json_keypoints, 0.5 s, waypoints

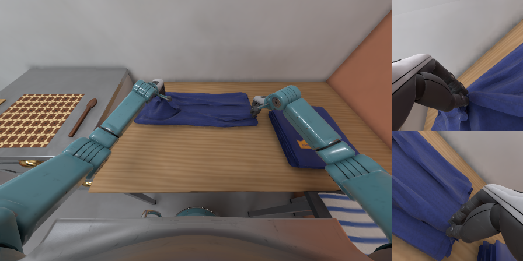R 597 -294 853, 0 0 -100, 100 0 0, 0, tips 15 38 125, 22 50 125, 7 49 125. L 705 182 886, 33 1 -94, -94 0 -33, 0, tips 15 -39 125, 22 -51 126, 6 -50 125. Base. Head 0 55. Camera 139 0 1355, 57 0 -82, 0 -100 0
{"right": {"points": [597.7, -293.7, 972.8, 587.3, -294.2, 852.8, 607.3, -294.2, 852.8], "thumb": [15.3, 38.5, 125.0], "index": [21.6, 49.7, 125.5], "middle": [7.1, 49.4, 124.9]}, "left": {"points": [665.0, 180.9, 999.4, 695.7, 181.5, 882.9, 714.6, 181.5, 889.6], "thumb": [15.3, -38.9, 125.1], "index": [21.6, -51.3, 126.0], "middle": [6.0, -50.0, 125.2]}, "base": [0.0, 0.0, 0.000], "head": [0.001, 0.959]}

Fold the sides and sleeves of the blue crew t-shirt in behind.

{"right": {"points": [603.0, -293.1, 961.2, 592.7, -293.5, 841.3, 612.7, -293.5, 841.2], "thumb": [19.7, 77.3, 104.1], "index": [18.3, 23.5, 111.6], "middle": [4.7, 38.8, 118.7]}, "left": {"points": [684.8, 179.4, 972.2, 715.7, 180.0, 855.9, 734.6, 180.0, 862.6], "thumb": [20.7, -78.4, 103.4], "index": [18.0, -23.7, 111.0], "middle": [4.8, -37.3, 117.8]}}
